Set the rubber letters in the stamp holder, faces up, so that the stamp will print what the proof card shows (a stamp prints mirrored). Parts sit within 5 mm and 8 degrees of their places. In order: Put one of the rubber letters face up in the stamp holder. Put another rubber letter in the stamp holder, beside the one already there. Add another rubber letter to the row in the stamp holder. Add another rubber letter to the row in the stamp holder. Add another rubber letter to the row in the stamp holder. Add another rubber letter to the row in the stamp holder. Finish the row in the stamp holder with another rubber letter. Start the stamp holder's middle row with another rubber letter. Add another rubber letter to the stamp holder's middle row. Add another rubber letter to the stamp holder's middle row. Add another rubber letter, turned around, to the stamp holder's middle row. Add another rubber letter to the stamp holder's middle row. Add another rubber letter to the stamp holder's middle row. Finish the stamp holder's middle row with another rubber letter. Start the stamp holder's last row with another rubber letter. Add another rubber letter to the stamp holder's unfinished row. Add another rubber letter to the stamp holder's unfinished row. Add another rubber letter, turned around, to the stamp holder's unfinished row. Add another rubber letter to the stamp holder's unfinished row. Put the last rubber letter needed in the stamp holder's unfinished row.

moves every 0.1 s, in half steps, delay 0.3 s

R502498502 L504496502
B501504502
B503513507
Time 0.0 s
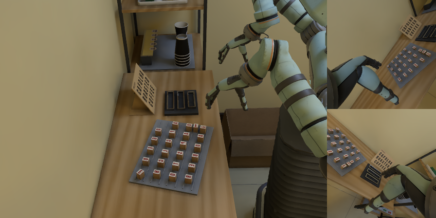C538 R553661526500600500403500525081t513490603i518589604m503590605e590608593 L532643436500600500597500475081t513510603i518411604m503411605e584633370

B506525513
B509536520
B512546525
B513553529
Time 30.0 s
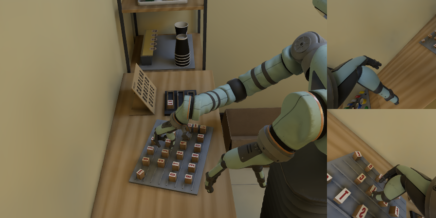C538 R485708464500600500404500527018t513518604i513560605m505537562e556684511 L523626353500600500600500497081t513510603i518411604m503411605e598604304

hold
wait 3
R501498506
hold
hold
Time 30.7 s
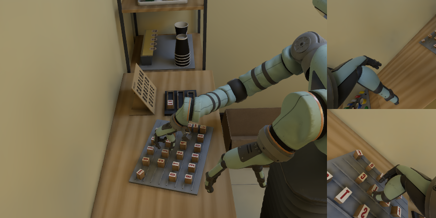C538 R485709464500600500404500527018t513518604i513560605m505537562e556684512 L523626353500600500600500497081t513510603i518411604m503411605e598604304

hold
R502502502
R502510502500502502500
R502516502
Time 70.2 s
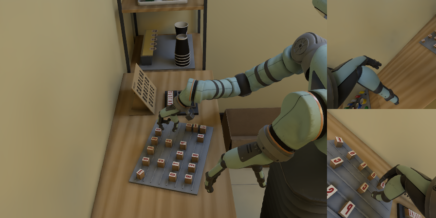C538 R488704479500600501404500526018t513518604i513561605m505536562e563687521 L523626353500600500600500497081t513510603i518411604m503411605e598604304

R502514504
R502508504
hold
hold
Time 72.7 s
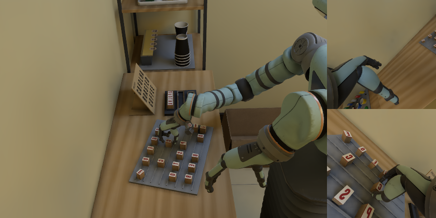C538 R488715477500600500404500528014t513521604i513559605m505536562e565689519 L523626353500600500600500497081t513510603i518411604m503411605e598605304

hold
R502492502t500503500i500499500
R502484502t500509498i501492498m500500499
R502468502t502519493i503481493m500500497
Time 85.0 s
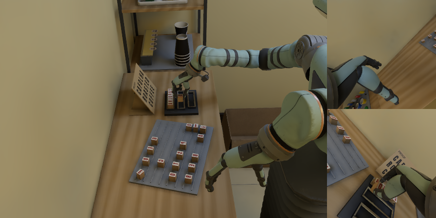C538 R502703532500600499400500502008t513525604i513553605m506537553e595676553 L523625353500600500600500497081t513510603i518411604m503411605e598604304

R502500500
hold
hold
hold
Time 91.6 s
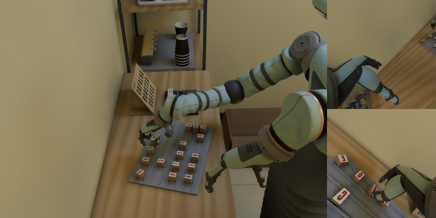C538 R471709468500600500404500526018t512518605i513560605m505536562e552682507 L523626353500600500600500497081t513510603i518411604m503411605e598605304

R502520504
R502516504
R500508502
R502502502
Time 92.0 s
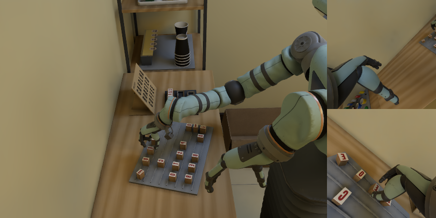C538 R471713469500600500404500528018t512518605i513560605m505536562e553683506 L523626353500600500600500497081t513510603i518411604m503411605e598605304

hold
R502498502
hold
Rt500504500i500497500
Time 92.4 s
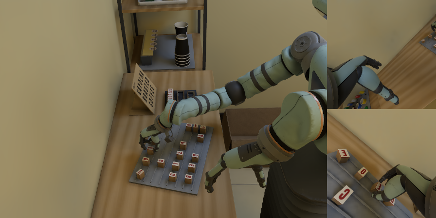C538 R471715469500600500404500528018t512518605i513560605m505536562e553683506 L523626353500600500600500497081t513510603i518411604m503411605e598605304

Rt500506500i500495500
R502498500t500506500i500495500
Rt500506500i500495500
R502498502t500506500i500495500
Rt501506498i501494498
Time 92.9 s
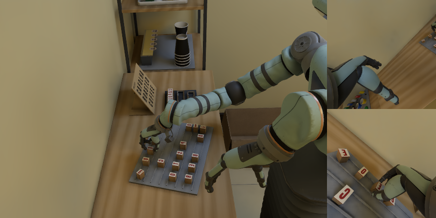C538 R471715469500600500404500528012t513522605i513557605m505536562e553683506 L523626353500600500600500497081t513510603i518411604m503411605e598605304

Rt502517494i502484494m500501498
R502492502t503526488i504474488m501500497
R502484502t504529487i505473487
R502468502t503528487i504472487m500500497
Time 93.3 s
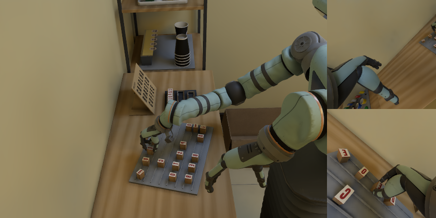C538 R471715469500600500404500528009t513525605i513555605m505536562e553683506 L523626353500600500600500497081t513510603i518411604m503411605e598605304

R502454502i504472487e488486501
R505450505m500500497
R508452515500498500500
R516466534500496500500
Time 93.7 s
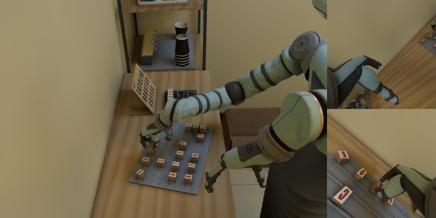C538 R471709469500600500404500528007t512527604i514555605m505537558e552682507 L523626353500600500600500497081t513510603i518411604m503411605e598605304

R527482557500494500500t504527488m500500498
R536492580500492500500
R544496597500490500500
R549498607500490500500m500501498e557502590
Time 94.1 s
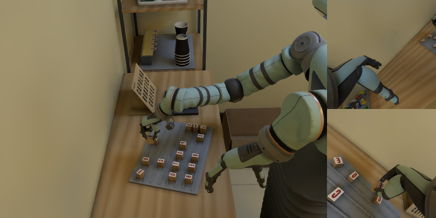C538 R474702474500600500403500526007t512527604i513555605m506536556e554682513 L523626353500600500600500497081t513510603i518411604m503411605e598605304

R549498609500488498500
R549498609500488498500
R549498607502488500500
R549498607502488500500
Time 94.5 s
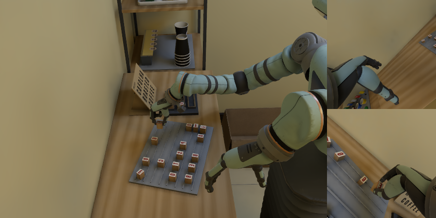C538 R483702495499600500402499518007t512526604i513554605m506537554e568683532 L523626353500600500600500497081t513510603i518411604m503411605e598605304

R549498607500490500500
R546498599500490500500
R539498586500490500500
R528500563500494498500
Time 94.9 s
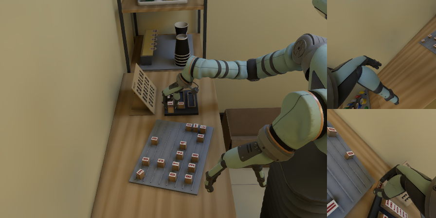C538 R494702519500600500400500509007t512526604i513554605m506537553e585679548 L523626353500600500600500497081t513510603i518411604m503411605e598605304

R519504540e523498507
R510510519502498500500
R504514503
R502510500
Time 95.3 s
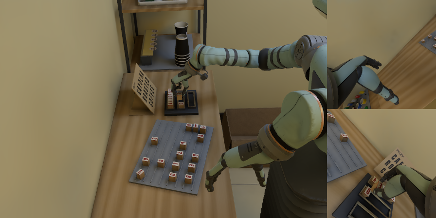C538 R502702537500600500400500503007t512526604i513554605m506537553e595676554 L523625353500600500600500497081t513510603i518411604m503411605e598604304

R502504500
hold
R502498500
hold
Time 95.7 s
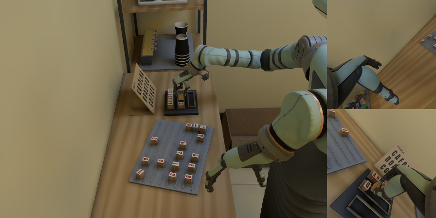C538 R503705537500600500400500502007t512526604i513554605m506537553e596678553 L523626353500600500600500497081t513510603i518411604m503411605e598604304

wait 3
R502496498
hold
R502498498
hold
hold
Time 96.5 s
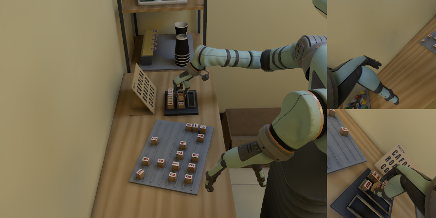C538 R503705537500600500400500502007t512526604i513554605m506537553e596678553 L523626353500600500600500497081t513510603i518411604m503411605e598604304

R502500502498502504500
R504502503499504506500
R504510502
R502516498
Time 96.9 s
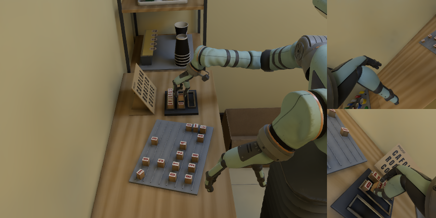C538 R503706537499600500400499503007t512526604i513554605m506537553e597678553 L523626353500600500600500497081t513510603i518411604m503411605e598604304

R502518496
R502516496
R502516496
R502518498
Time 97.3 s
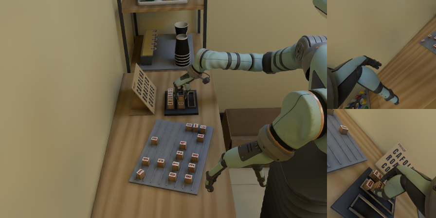C538 R503709537497600500400497504007t512526604i513554605m506537553e598680551 L523626353500600500600500497081t513510603i518411604m503411605e598604304

R502516500
R502514500
R502510500
R502506500
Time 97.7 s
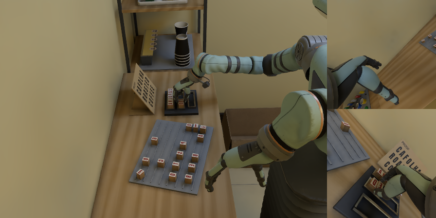C538 R503713536497600500400497504007t512527604i513554605m506537553e599682550 L523625353500600500600500497081t513510603i518411604m503411605e598604304

hold
R502506500
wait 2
R502504500t503514495i502485495
R502500500t501500500i500499500
R502498500t500499500i500501500
Rt500499500i500501500
Rt500499500i500502500
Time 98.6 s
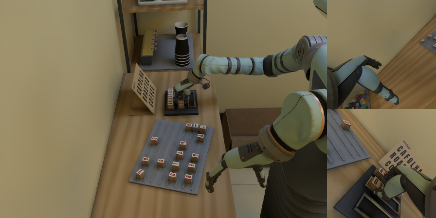C538 R503714536497600500400497504008t512526604i513555605m506537553e599682550 L523626353500600500600500497081t513510603i518411604m503411605e598604304

R502494500t500498500i500502500
R502490500500500498500t500493500i500505500m500499503
R500484500500500496500m500499506
R500472500500500496500t501496500i500502500m500499507
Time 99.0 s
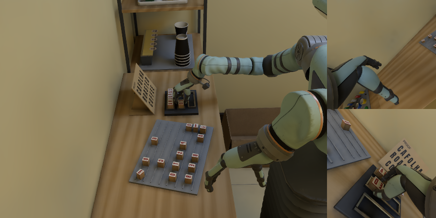C538 R503714536497600500400497504012t512524604i513558605m506537553e599682550 L523626353500600500600500497081t513510603i518411604m503411605e598604304

R502458496i500499500m500500505
R502458484500502500500m500500504
R500466470
R497478444500504500500
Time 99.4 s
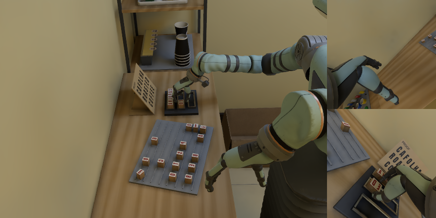C538 R503710536500600500400500504018t512518604i513562605m506536559e597679552 L523626353500600500600500497081t513510603i518411604m503411605e598604304

R492490420500506500500e462520472
R492496402500508500500e453528459
R493496392500508500500e448528454
R493496390500508500500e443528446
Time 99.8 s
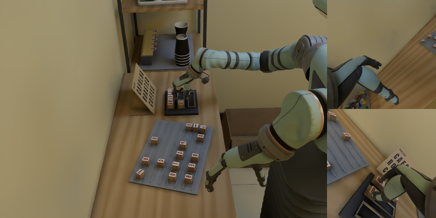C538 R502704527500600500400500507018t513518604i513560605m506536562e591680549 L523625353500600500600500497081t513510603i518411604m503411605e598604304

R491496392498508500500e442528438
R491498392498508500500
R493498392500508498500
R493496390500508500500
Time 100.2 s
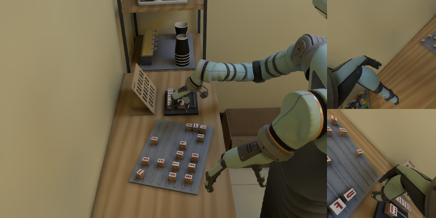C538 R499704503500600500401500513018t513518604i513560605m506536562e579687538 L523626353500600500600500497081t513510603i518411604m503411605e598604304

R493496390498508500500
R493498392498508500500
R493498394500508500500
R494498402500506500500
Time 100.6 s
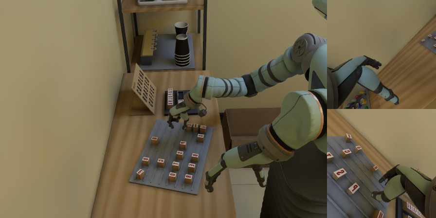C538 R497704479500600500402500520018t513518604i513560605m506536562e567691519 L523626353500600500600500497081t513510603i518411604m503411605e598604304

R496498414500506500500e473490429
R497502438e480488454
R497510462498502500500e486488482
R500516484e492492501
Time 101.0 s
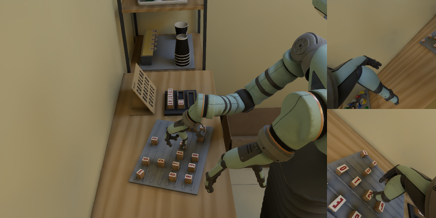C538 R495704456500600500403500525018t513518604i513560605m506536562e560691500 L523626353500600500600500497081t513510603i518411604m503411605e598604304

R502518498e499498508
R502512502e501500506
R502506502e500500504
Re498500502
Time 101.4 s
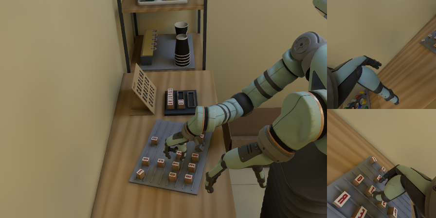C538 R494707448500600500404500527018t513518604i513560605m506536562e558690498 L523626353500600500600500497081t513510603i518411604m503411605e598604304

hold
hold
hold
hold
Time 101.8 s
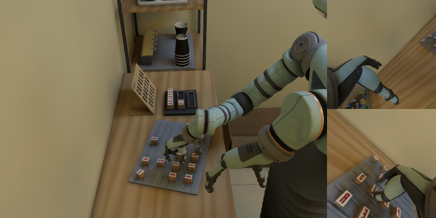C538 R494709448500600500404500527018t513518604i513560605m506536562e559690498 L523626353500600500600500497081t513510603i518411604m503411605e598604304

hold
R502498504
hold
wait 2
R502504502500502502500
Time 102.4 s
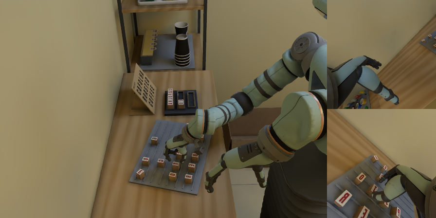C538 R494709448500600500404500527018t513518604i513560605m506536562e559690498 L523626353500600500600500497081t513510603i518411604m503411605e598604304

R502512502
R502518502
R502520502
R502516502
R502510502
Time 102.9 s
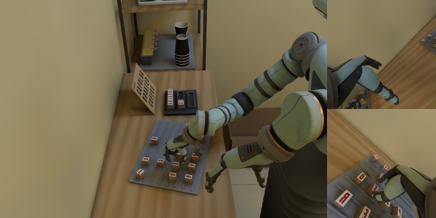C538 R494712448500600500404500528018t513518604i513560605m506536562e559691499 L523626353500600500600500497081t513510603i518411604m503411605e598604304

hold
R502498502
hold
hold
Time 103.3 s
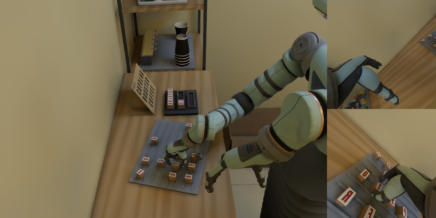C538 R494715448500600500404500528018t513518604i513560605m506536562e560691500 L523626353500600500600500497081t513510603i518411604m503411605e598604304

R502498502t500504500i500495500
R502500502
Rt500504500i500495500
Rt500504500i500495500
Rt500504500i500495500
R502496502t499500500i500499500
